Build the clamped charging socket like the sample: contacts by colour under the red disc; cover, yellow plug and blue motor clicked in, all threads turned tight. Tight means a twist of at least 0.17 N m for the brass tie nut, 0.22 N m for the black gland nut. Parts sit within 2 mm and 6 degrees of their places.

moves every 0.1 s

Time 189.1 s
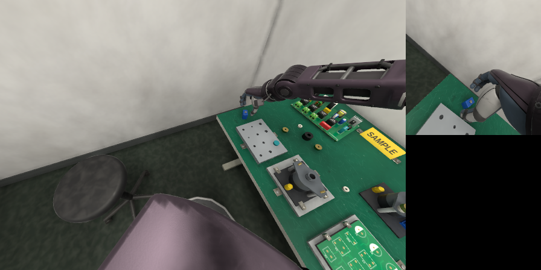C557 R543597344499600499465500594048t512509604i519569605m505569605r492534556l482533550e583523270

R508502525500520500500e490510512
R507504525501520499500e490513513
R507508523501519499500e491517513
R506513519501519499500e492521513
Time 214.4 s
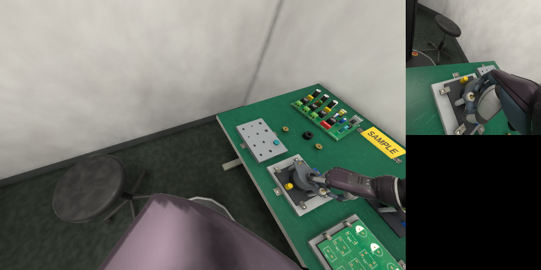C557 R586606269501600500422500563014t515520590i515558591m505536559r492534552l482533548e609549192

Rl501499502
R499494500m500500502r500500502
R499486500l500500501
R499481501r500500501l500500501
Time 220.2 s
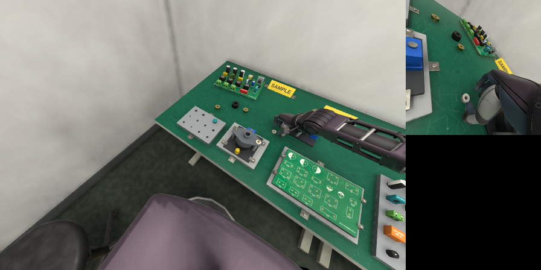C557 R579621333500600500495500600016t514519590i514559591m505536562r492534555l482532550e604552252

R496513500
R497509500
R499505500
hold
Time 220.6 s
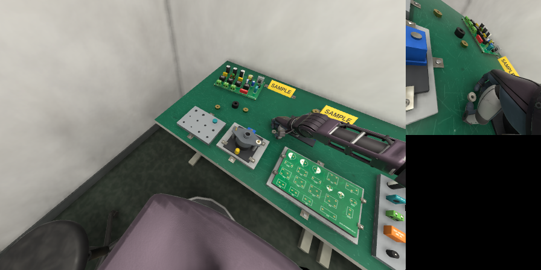C557 R578625333500600500495500600016t514519590i514559591m505536562r492534555l482532550e603555253

R499500500
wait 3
Rt500505500i500495500
hold
hold
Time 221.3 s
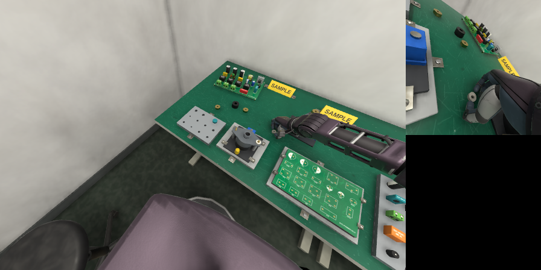C557 R578625334500600500495500600011t514522590i514556591m505536562r492534555l482532550e603555253

Ri501495500
Rt501501500
Rt500498500i500495500
R499500499t500497500i500495500
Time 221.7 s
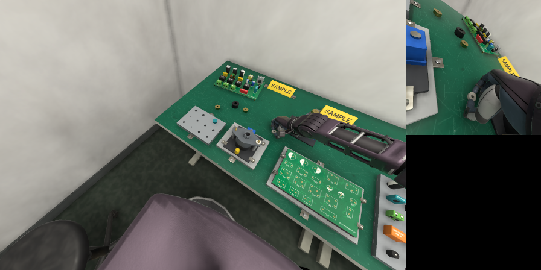C557 R578625334500600500495500600008t514524591i515552591m505536562r492534555l482532550e603555253

R499501499t500501499i500499499
R499503499t500503499m500500498r500500498l500501498
R499503500t500505499i500500499
R499503500t500503500i500499500m500500497r500500497
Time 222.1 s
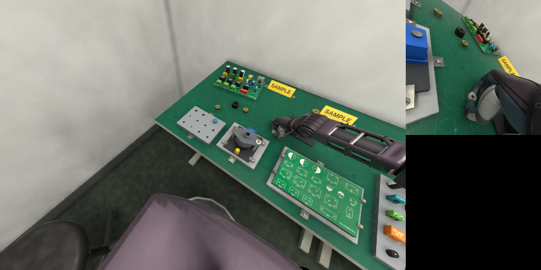C557 R578626333500600500495500600006t514525590i515551590m505536560r492534554l482533548e603555253

Rl500500498
Rm500500498r500501498
R499503500499500500500
hold
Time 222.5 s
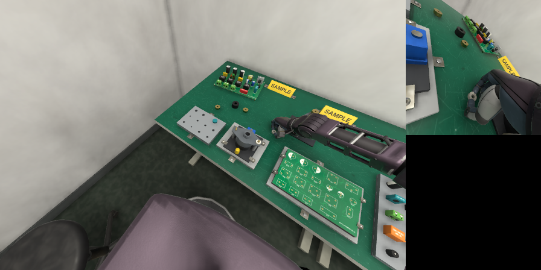C557 R578626334500600500495500600006t514525590i515551591m505536558r492534551l482533546e603555253

hold
R499498500
R499495500
R499487500
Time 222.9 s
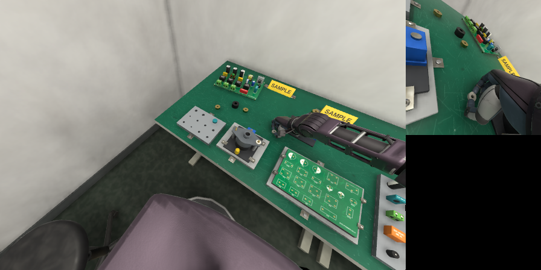C557 R578625333500600499495501600006t514525590i515551591m505536558r492534551l482533546e603555253

R499477500i500497499
R499464500
R497456500
R488453498t500502499e501473497
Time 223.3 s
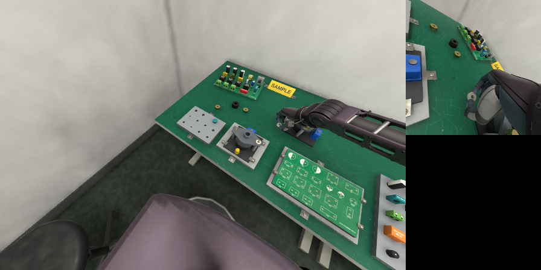C557 R578610333500600500495500600006t514525591i515551591m505536558r492534551l482533546e604548251

R477456495e499474499
R462470491e496480504
R451486489
R445496488
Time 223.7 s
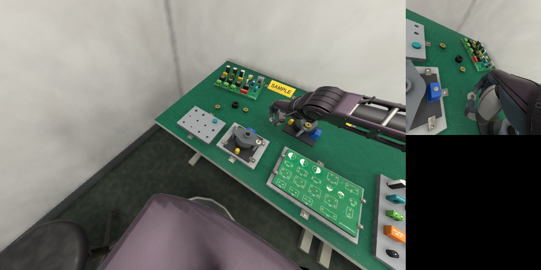C557 R562600330500600500495500600006t514525590i515551591m505536558r492534551l482533546e603540253

R446499488500501500500
R445500488
R447500489
R456501490e483499522
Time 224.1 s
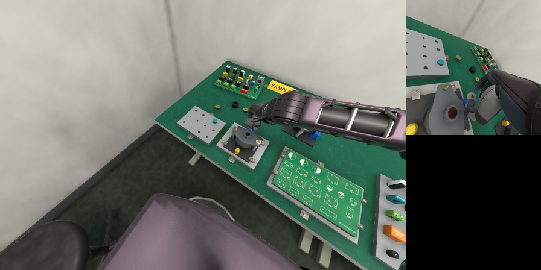C557 R541600325500600500496500600006t514525590i515551591m505536558r492534551l482533546e597540262

R465502492
R477504495
R484505497
R492504498
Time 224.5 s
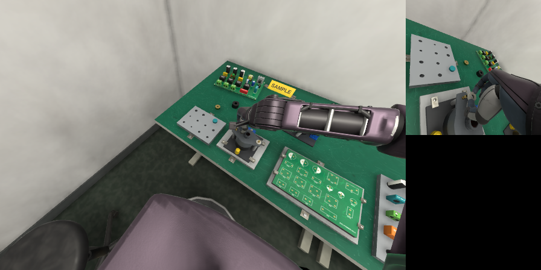C557 R532601323500600500496500600006t514525590i515551591m505536558r492534551l482533546e592541268

hold
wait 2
R499500500
R497501502
R496503502
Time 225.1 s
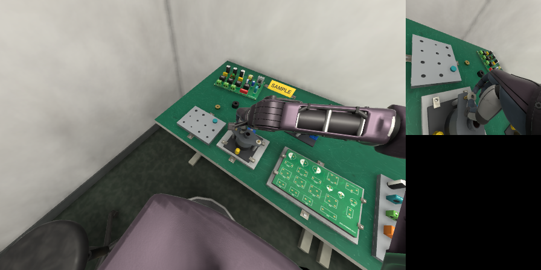C557 R532602323500600500496500600006t514525590i515551591m505536558r492534551l482533546e591541269

R497504501
R499505500
R499505500
R499506500
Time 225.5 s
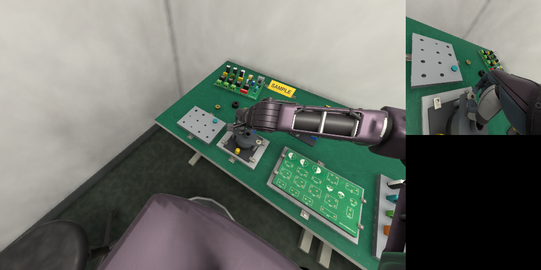C557 R531604324500600500496500600006t514525590i515551591m505536558r492534551l482533546e591543269

R499506500
R499506499
R499506499
R499504500
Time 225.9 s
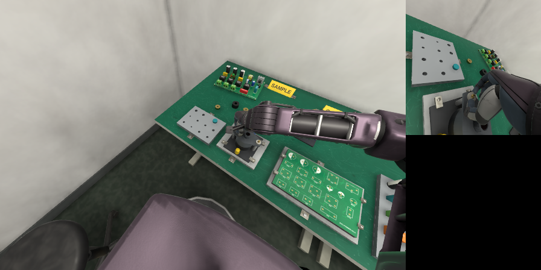C557 R531606323500600500496500600006t514525590i515551591m505536558r492534551l482533546e591545269

R499502500
hold
hold
hold
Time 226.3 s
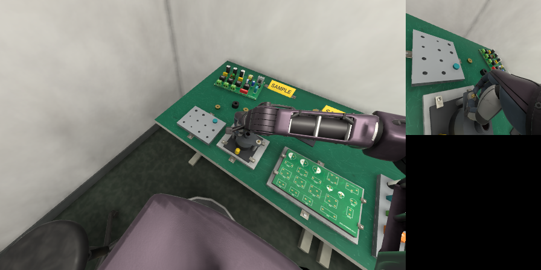C557 R531607324500600500496500600006t514525590i515551591m505536558r492534551l482533546e591545269

Ri500498500
Rt500501500i500499500
Rt500499500i500501500
Rt500496501i500503500
Rt499494501i499505500
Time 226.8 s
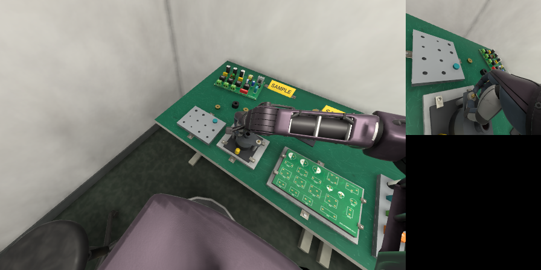C557 R531607324500600500496500600009t514523591i515553591m505536558r492534551l482533546e591545269

Rt500494500i499508500m500500502r500500502l500500501
Rt500495500i499508500m500500503l500499502
Ri499506500m500500504l501499502
R499499500t500499500i500501500r500500502l500500501
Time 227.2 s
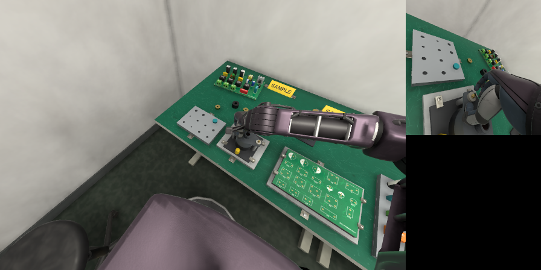C557 R531607324500600500496500600018t514518590i514561591m505536561r492534553l482532548e591545269

R499493500i500498500l500500501
R499486500t500501500l500500501
R499483500t500502500r500500501l500500501
R499484500r500499501e499486499
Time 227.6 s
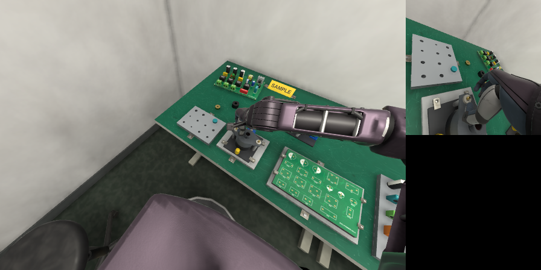C557 R531602324500600500496500600016t514519591i514559591m505536562r492534555l482532549e591543269

R499490500
hold
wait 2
Rt500500501i500501502m500500501
Rt501495507i500507509m500501510
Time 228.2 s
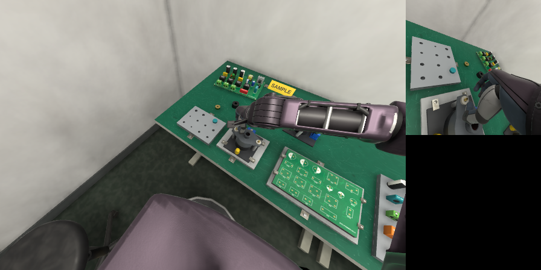C557 R531600324500600500496500600016t514520591i514560593m505536563r492533555l482533549e591540269

Rt500485513i501518514m499509528
Rt501474511i504525510m499534539
Rt499477506i504521503m500551531
Ri505511500m501541516
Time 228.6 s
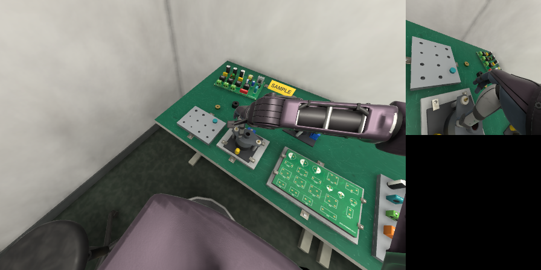C557 R531600324500600500496500600074t514494604i517587605m504575605r492533555l482533549e591540269

Rt498493499i503505499m501525502
hold
hold
R502493506t500511501i500489501m500488500
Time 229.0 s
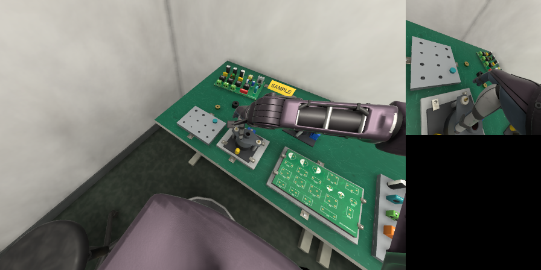C557 R531600324500600500496500600081t513490603i520587605m505589605r492533555l482533549e591540269

R506488515i500488500
R513489529t500514501m500488500
R519494541t500511500i501492499m500488500
R522498548t500511500i500489500m500488500
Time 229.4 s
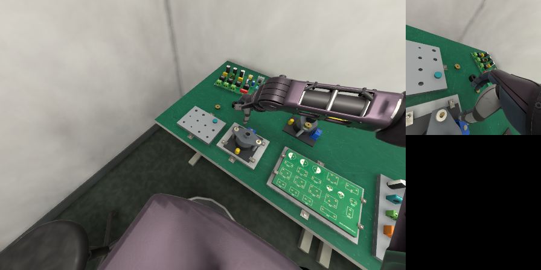C557 R538596337500600499496501600053t513506605i520573605m505572605r492533555l482533549e590539270

R524499551t500505500i500494500m500493500e487504513
R525501552t500504500i500495500m500495500e484506515
R524504551t500503500i500497500e480511518
R520518543t500503500e480520517
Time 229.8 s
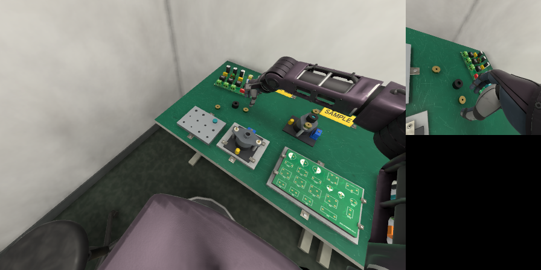C557 R548597357500600499496501600041t513512605i520565605m505565605r492533555l482533549e583541276

R515531533t500505499i500497500m500497499e481527515
R508537518t501519496i499491498m500491497r500501498l501501499e486526510
R502535507t500501500i500501500m501500500r499500500l501500501
R500526500
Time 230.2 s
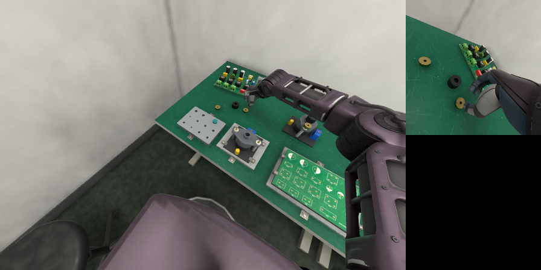C557 R551612364500600499496501600028t513521604i519562605m505561604r492534555l482533550e577552280

R499518499i501505501r500500501
R499509499
R499503500t500498500
hold
hold
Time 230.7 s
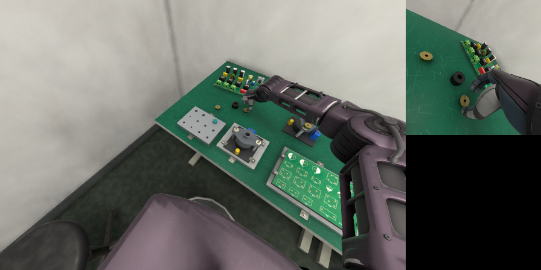C557 R551616364500600500496500600037t513514605i520565605m506564605r492534556l482533550e577555280

R499508499
R499515499
R499517500
R500512500
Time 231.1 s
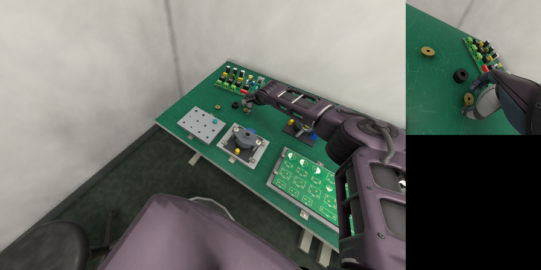C557 R551620364500600500496500600038t513514604i520565605m506564605r492534556l482533550e576558280

R500507500
hold
hold
hold
R499499499t500505500i500495500m500495500
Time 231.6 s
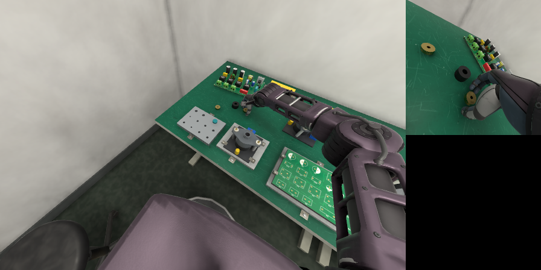C557 R551622364500600500496500600038t513514604i520565605m506564605r492534556l482533550e575559280

hold
Rt500505500i500495500m500495500
Rt500504500i500495500m500495500
Rt500504500i500495500m500495500
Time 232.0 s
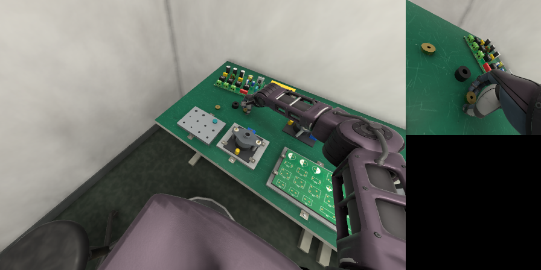C557 R551622364500600500496500600025t513520605i520558605m506557605r492534556l482533550e576559280

Rt500504500i500495500m500495500
Rt500504500i500495500m500495500
Rt500505500i500495500m500495500
Rt500502499i499499499m500499499
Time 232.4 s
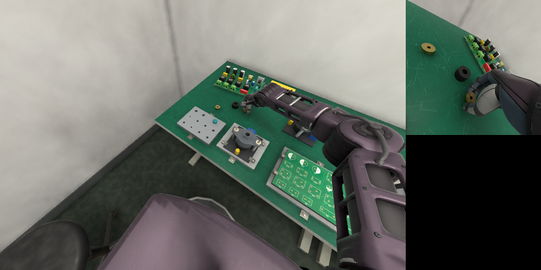C557 R551622364500600500496500600019t513522605i520553606m506553606r492534556l482533550e576559280

Rt500508498i499498499m499498498r500500499l500500499
Rt501512496i499496498m499496497r500500497l500500498
Rt501513497i499494499m499495498
R499494500m500494498l501500498
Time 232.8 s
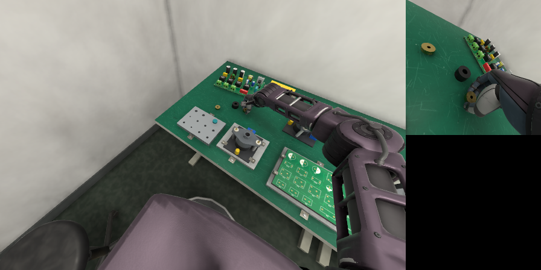C557 R551622364500600500496500600017t513524604i520554605m505553605r492534553l482533548e576559280

R499485500t501511497i499493498r500500498l501500498
R499471500r500500498
R499459499r500500498l500500498e507473497
R499451496500498500500
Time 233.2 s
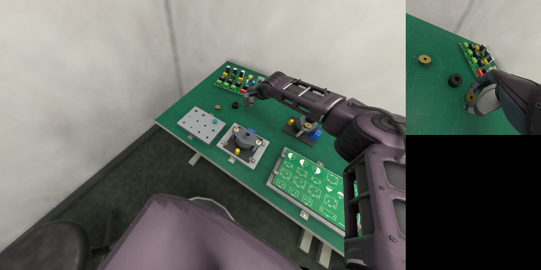C557 R551610364500600500496500600017t513523604i520554605m505553605r492534551l483533546e577553280

R499448490500495500500m500495499r500500498l500500498
R498456477500491500500
R497471461500488500500
R497486449500486500500r500501498l500501499e535486467
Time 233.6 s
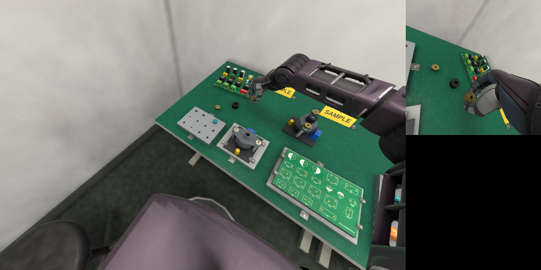C557 R551594353500600501483499598017t513523604i520554605m505553606r492534549l482533545e586543273

R497495444500486500500e534490464
R497499443499486500500e531495463
R496500444499486500500e528498463
R496501444499486500500e524499464
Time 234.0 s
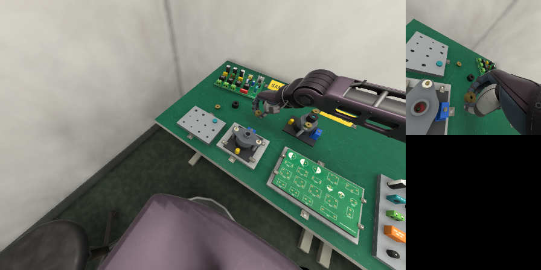C557 R550593330501600501464499593017t513523604i520554605m505553606r492534548l482534544e599539259

R496501444499486500500m500495498r499501499l500501499e522499463
R496503451499487501500e517501468
R496505461499489501500
R497509472499492500500
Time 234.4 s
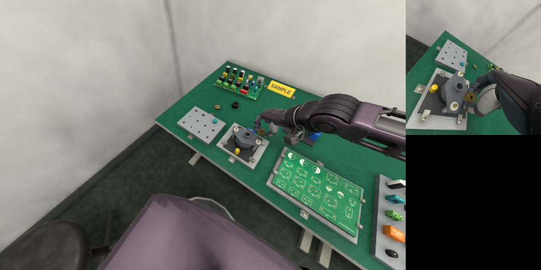C557 R549595312500600501449499586017t513523604i520554605m506553605r491535547l482535543e606540246

R498511484499495500500
R499509492499497500500
hold
R499501499
